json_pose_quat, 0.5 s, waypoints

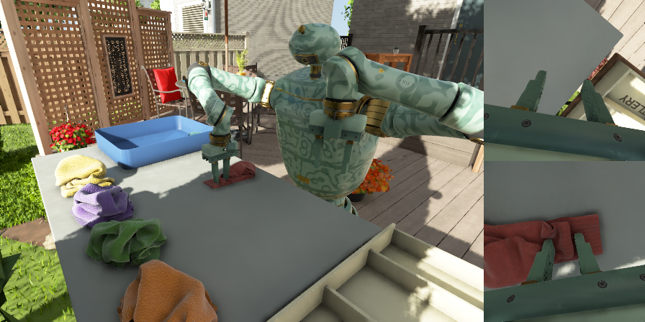R 507 -72 818, 0 0 -100, 100 1 0, 30. L 443 288 972, 0 0 -100, -35 94 0, 50. Base. Camera 975 620 1232, -58 -72 -39, -78 62 1
{"right": {"position": [0.507, -0.072, 0.818], "rotation": [0.001, 0.703, 0.711, -0.002], "gripper": 0.030}, "left": {"position": [0.443, 0.288, 0.972], "rotation": [0.000, 0.179, -0.984, 0.002], "gripper": 0.050}, "base": [0.000, 0.000, 0.000]}

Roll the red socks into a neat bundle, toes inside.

{"right": {"position": [0.514, -0.073, 0.816], "rotation": [0.004, 0.703, 0.711, -0.002], "gripper": 0.015}, "left": {"position": [0.444, 0.288, 0.972]}}
